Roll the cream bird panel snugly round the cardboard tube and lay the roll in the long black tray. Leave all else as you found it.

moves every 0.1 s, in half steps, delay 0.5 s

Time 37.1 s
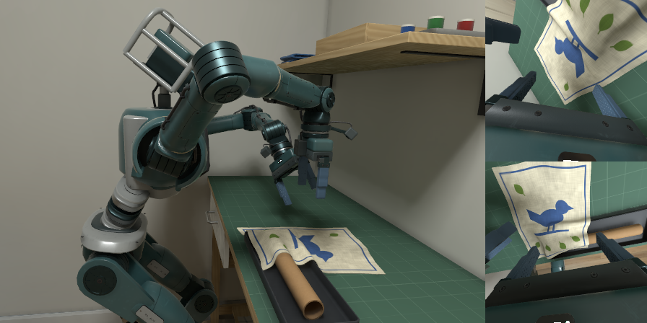C511 R540556454500600500518500402110e487491402 L542571490535583456445556562110e507522588

L492492507511460525500
L488492505512466520500
L487492502509472517500
L489492503507478513500
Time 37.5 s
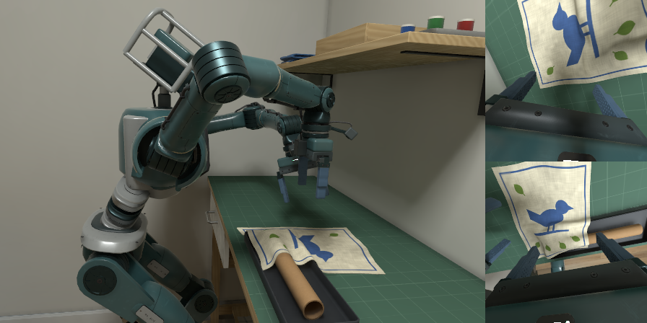C511 R540556454500600500518500402110e487491402 L545573494523595481410528533110e509519576

L492492502506484510500
L493494501505488507500
L496496500503494504500
hold
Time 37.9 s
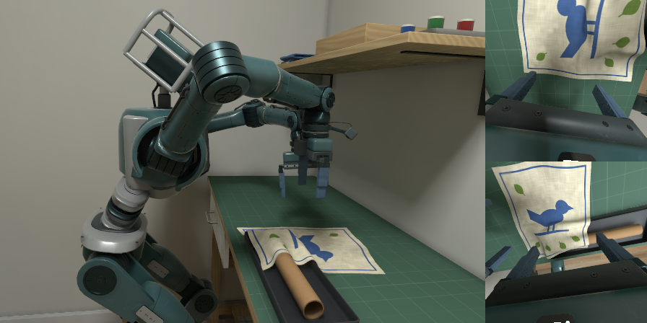C511 R540556454500600500518500402110e487491402 L543571496508600495401509505110e509516568

hold
L500500500500500500500
hold
hold
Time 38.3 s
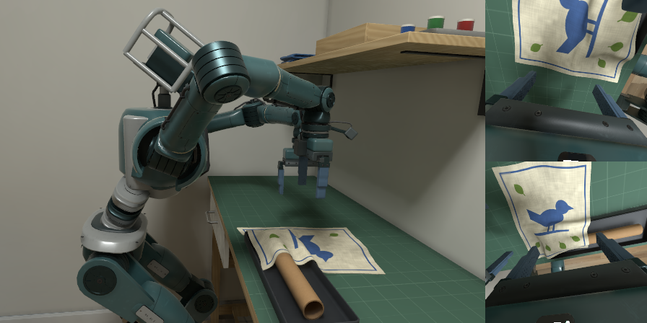C511 R540556454500600500518500402110e487491402 L541569496501600500400501492110e509516564

hold
R501498503504502500500
R501496507508506498500e491498495
R501494510513510498500
R502490513517514498500e482498492
R505486516524518498500e475496491
R507480520528522495500e472498489
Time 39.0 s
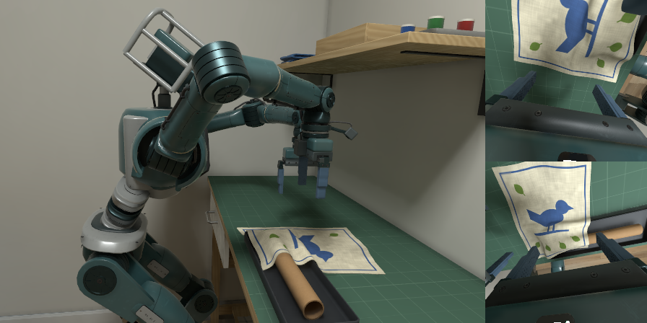C511 R540556454500600501517501402110e487491402 L541569496500600500400500491110e508516564

R509476521532526495500e470502483
R512470523538528494500e467504481
R518460526542532494500e462504481
R523450524549536495500e461508480
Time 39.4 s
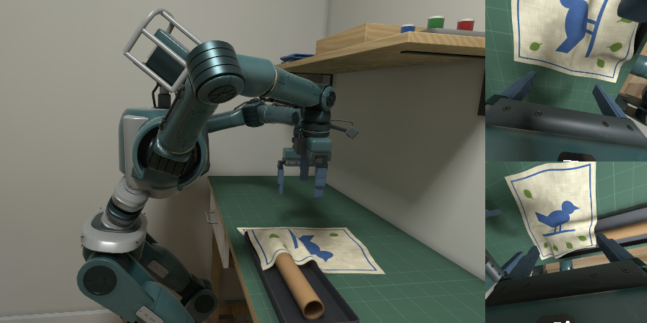C511 R540554457502599511509511401110e485491400 L541569496500600500400500491110e509516564

R528440523554540494500e457512478
R533428519560544495500e455514477
R535414515566546496500e456518475
R537404512574546498500e458522476
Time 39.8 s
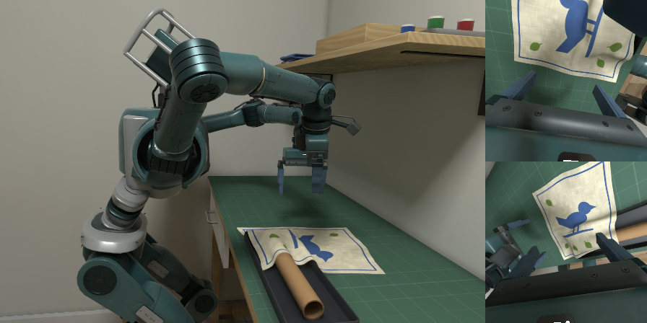C511 R543547462512591539488540409110e476491396 L541569496500600500400500491110e509516564

R535400508578546500500e462524478
R532404500576544504500e465526480
R527414492574542507500e472524484
R525430484571540512500e476522486
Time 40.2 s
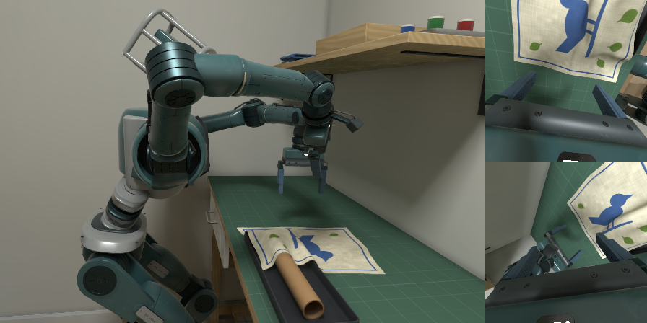C511 R550531466533566567465575444110e467494392 L541569496500600500400500491110e509515564

R522446478565540518500e479520488
R521466471562540524500e484520488
R521486463560540532500
R522508457562542542500
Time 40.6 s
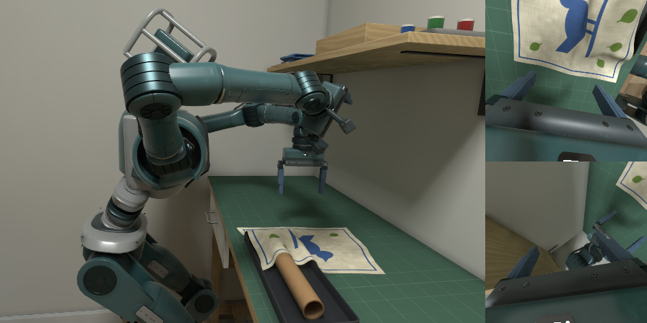C511 R557513467555529579455589498110e461498388 L541569496500600500400500491110e509516564

R520528452564544550500e495528488
R519550446570546560500e501534487
R515568444580546570500e508538486
R512578447592548577500e518544485
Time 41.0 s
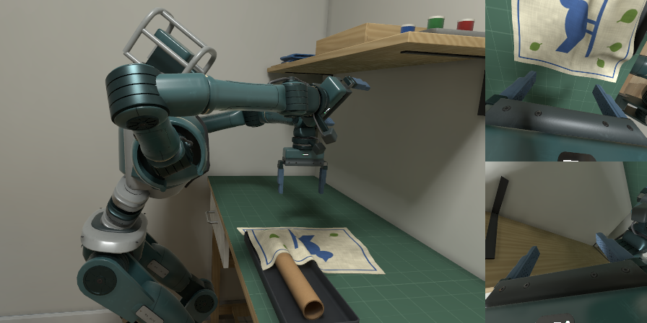C511 R561503461575503566451569553110e456502386 L541569496500600500400500491110e509515564

R506584453595550579500e527548485
R499582461593550575500e530550487
R493578468587550570500e530546492
R485578473577552567500e531544494
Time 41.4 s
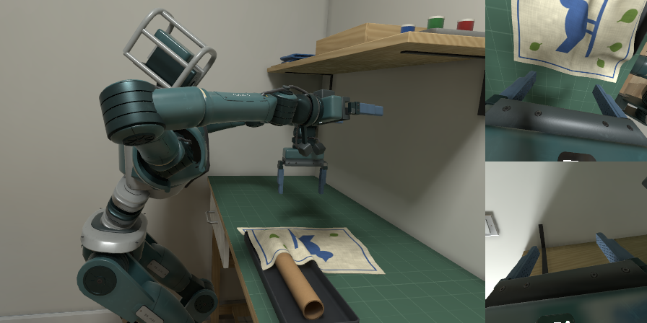C511 R566513449592514537462502593110e456510383 L541569496500600500400500491110e508516564

R476580477567552568500e531542497
R464580478554550567500e529540498
R453578478537544565500e523534499
R446572478519536559500e519526499
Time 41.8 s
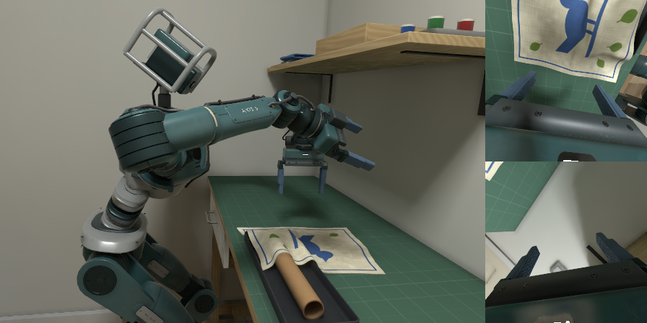C511 R565530440587544523515433572110e461520380 L541569496500600500400500491110e509515564

R440564476508526555500e514522499
R435554473499518550500e509514500
R433546472492510546500e505510498
R435538473488504541500e504508500
